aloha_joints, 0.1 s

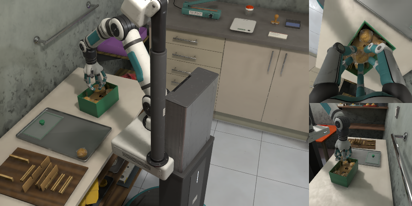R joints 14 32 97 -1 58 0, 573 -135 164, -12 2 -99, 97 -23 -12, 42, tips 0 -28 147, 26 -9 146, 17 23 146, -17 24 146, -28 -9 147. Torso joints 648. Base. Camera -548 920 1223, 45 -65 -62, -82 -57 0
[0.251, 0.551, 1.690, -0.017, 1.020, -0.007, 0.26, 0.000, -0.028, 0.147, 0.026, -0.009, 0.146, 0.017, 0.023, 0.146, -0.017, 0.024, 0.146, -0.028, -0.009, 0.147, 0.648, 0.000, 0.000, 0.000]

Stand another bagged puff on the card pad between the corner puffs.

[0.283, 0.608, 1.623, -0.031, 1.042, -0.042, 0.17, 0.000, -0.025, 0.146, 0.024, -0.008, 0.145, 0.014, 0.019, 0.145, -0.015, 0.021, 0.145, -0.024, -0.008, 0.146, 0.648, 0.000, 0.000, 0.000]
